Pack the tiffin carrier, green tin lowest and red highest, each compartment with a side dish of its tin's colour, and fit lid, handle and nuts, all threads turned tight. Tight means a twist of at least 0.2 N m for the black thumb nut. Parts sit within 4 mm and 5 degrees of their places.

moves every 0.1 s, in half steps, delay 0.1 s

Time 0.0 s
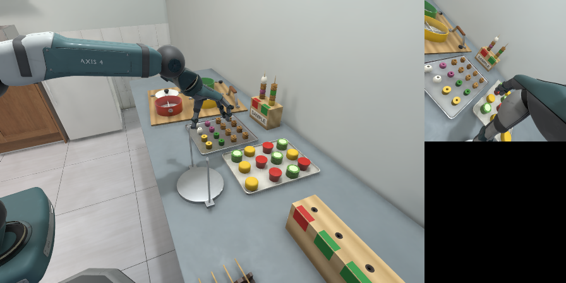C535 R496588405500600500588500548096t515488623i521606624m504606625e395527346

hold
R500498500
R500488500e500488500
R500476500e500476500
R500464500e500464500
R500456500e500458500
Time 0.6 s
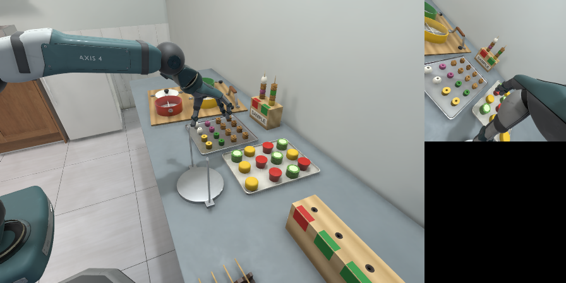C535 R496585405500600500588500548096t515488623i521606624m504606625e395525346

R500446500e500454500
R500448500e500454500
R500450500e500456500
R500458500e500458500
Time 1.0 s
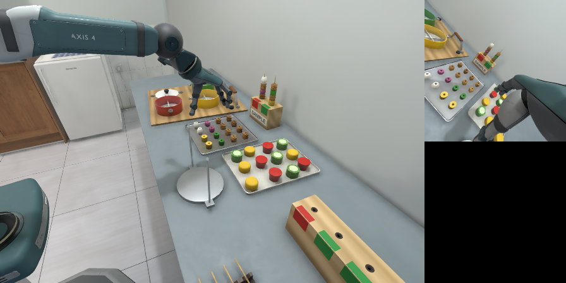C535 R496575405500600500588500548096t515488623i521606624m504606625e395516346

R500458500e500458500
R500458500e500458500
R500458500e500458500
R500460500e500458500
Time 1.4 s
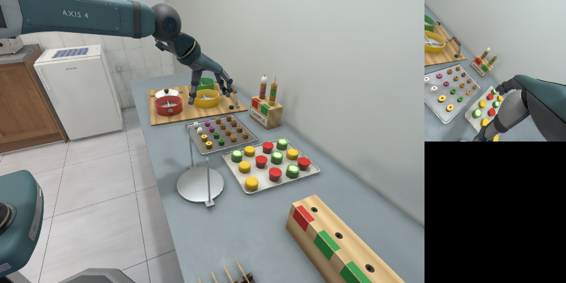C535 R496566405500600500588500548096t515488623i521606624m504606625e395507346

R500458500e500456500
R501456498e500456500
R501458498e500456500
R500458500e500456500
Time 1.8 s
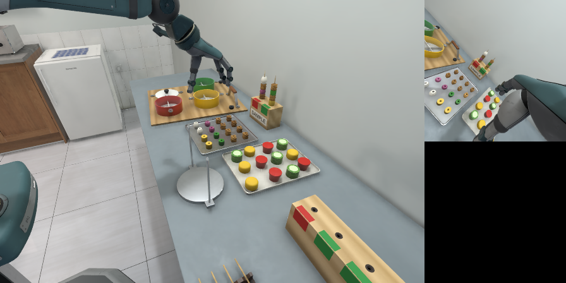C535 R496557405500600500588500548096t515488623i521606624m504606625e395498346

R500456500e500456500
R500458500e500458500
R500458500e500458500
R500462500e500458500
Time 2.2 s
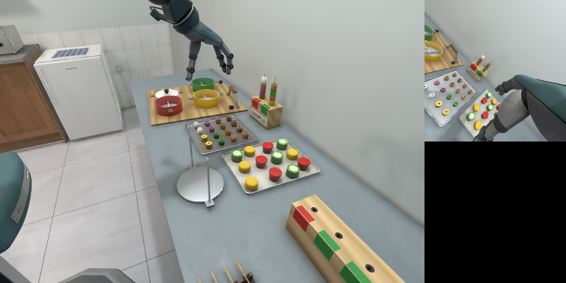C535 R496548405500600500588500548096t515488623i521606624m504606625e395489346

R500468500e500458500
R500480500e500470500
hold
hold
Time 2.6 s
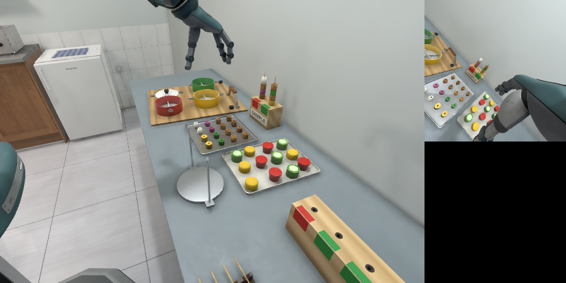C535 R496542405500600500588500548096t515488623i521606624m504606625e395481346

hold
hold
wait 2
Ri499500500m500491500
Ri497500500m500470494
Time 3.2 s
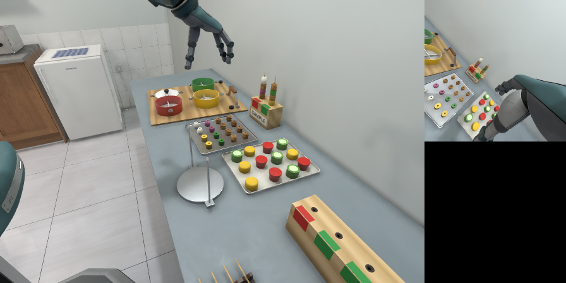C535 R496542405500600500588500548096t515488623i521606624m504606625e395481346

Ri495500500m501447474
Ri495500500m502450453
Rm502470457
Rm501491475
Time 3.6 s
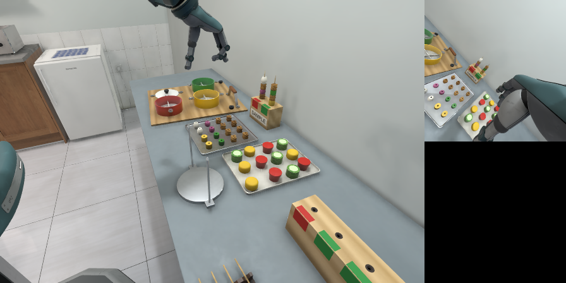C535 R496542405500600500588500548076t515488623i517605624m505553600e395481346

hold
hold
hold
R504508489t500503501i500494501
R512522475499502497500t500511502i500483502
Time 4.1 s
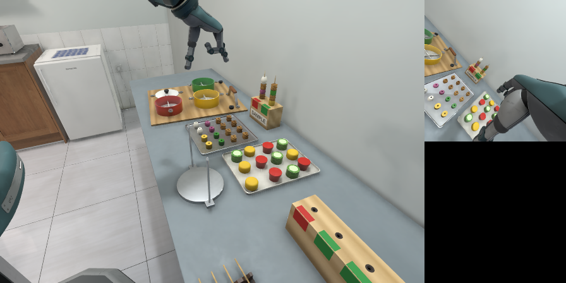C535 R496542405500600500588500548072t515488623i515605624m506544575e395481346

R521540455499506497500t500511501i500484501
R528554436499508497500t500513500i500487500
R533564425497508497500t500510500i500489500
R534566421496508494500t500511500i500487500
